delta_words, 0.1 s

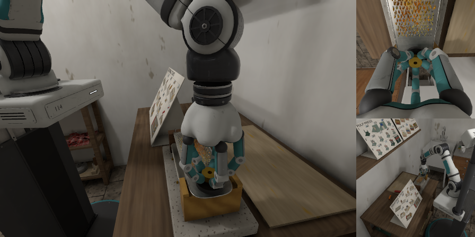R 50 229 250, 0 100 0, 69 0 -72, 26, tips 0 -21 145, 19 -6 146, 13 17 146, -12 18 146, -21 -6 146. Base. Camera 361, -2 40 92, 100 6 0

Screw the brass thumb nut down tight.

R left 1 up 1 cw 25 close 15t500510494i484505491m489488491r510485491l517504490 B500500500
